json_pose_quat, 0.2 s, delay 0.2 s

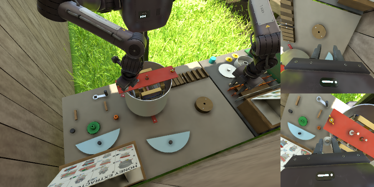R 423 -231 347, -21 -15 -97, -57 82 0, 28. L 604 315 324, -1 0 -100, 99 16 0, 39. Base. Camera 841 -281 945, -50 15 -85, 31 95 -1
{"right": {"position": [0.423, -0.231, 0.347], "rotation": [0.124, 0.296, -0.946, 0.041], "gripper": 0.028}, "left": {"position": [0.604, 0.315, 0.324], "rotation": [0.003, -0.647, -0.762, 0.001], "gripper": 0.039}, "base": [0.000, 0.000, 0.000]}

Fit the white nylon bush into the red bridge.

{"right": {"position": [0.395, -0.146, 0.393], "rotation": [0.125, 0.296, -0.946, 0.039], "gripper": 0.000}, "left": {"position": [0.603, 0.315, 0.325]}}
